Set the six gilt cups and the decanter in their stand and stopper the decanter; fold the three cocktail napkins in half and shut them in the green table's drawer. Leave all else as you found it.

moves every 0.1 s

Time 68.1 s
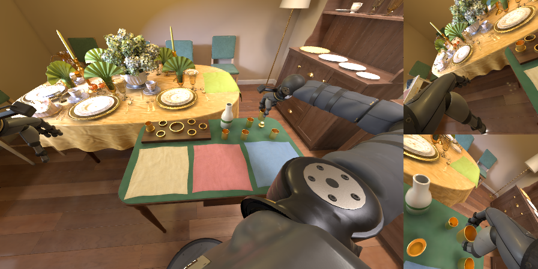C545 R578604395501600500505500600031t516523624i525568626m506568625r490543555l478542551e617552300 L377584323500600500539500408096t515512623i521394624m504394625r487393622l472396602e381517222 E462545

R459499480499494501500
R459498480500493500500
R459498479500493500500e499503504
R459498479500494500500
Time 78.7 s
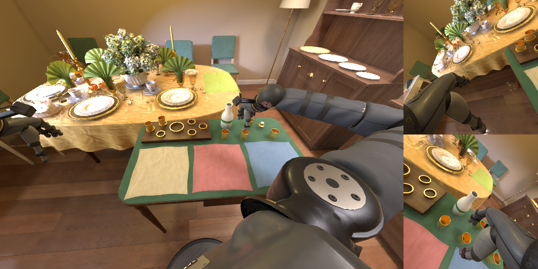C545 R551604376500600500494500600063t515508624i523585625m507586625r490540566l479539560e617552301 L377584323501600500539500408096t515512623i521394624m504394625r487393622l472396602e381517222 E462545

R546503507500508500500e508498476
R546502508500509500500e507496478
R547503508500509500500e506499480
R546502508500508500500
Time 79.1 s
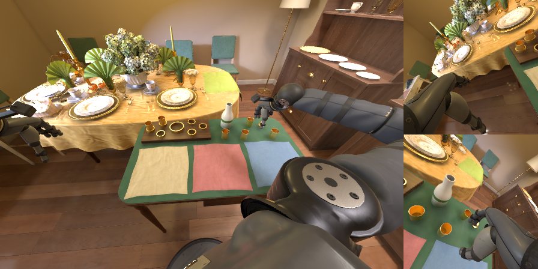C545 R572605379500600500507500600063t515508624i523585625m507586625r490540566l479539560e620551291 L377584323501600500539500408096t515512623i521394624m504394625r487393622l472396602e381517222 E462545

R546502507500508500500
R545503507500508499500
R542504507500508499500e502501491
R534509506500507500500
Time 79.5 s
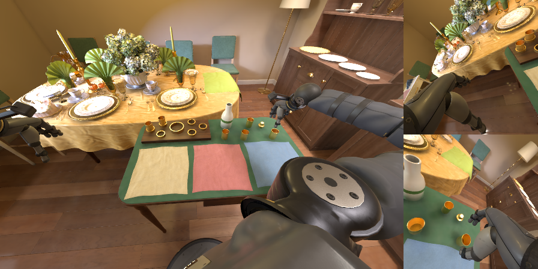C545 R592607382500600499519501598063t515508624i523585625m507586625r490540566l479539560e622550285 L377584323500600500539500408096t515512623i521394624m504394625r487393622l472396602e381517222 E462545

R525514504500505500500
R514520502
R505523501
R500520500
